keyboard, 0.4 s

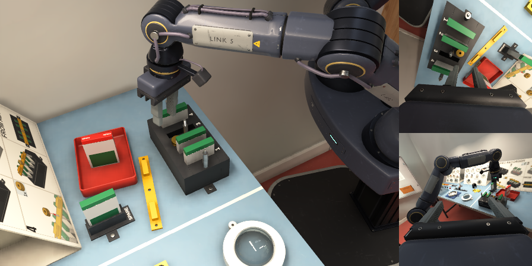R 243 418 875, -36 15 -92, -92 13 38, 110. L -95 593 606, -10 99 -3, -63 -8 -77, 33. Camera 1603, -2 73 68, 100 3 0

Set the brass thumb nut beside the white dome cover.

L> d14 f9 w1 i2 q12 l4
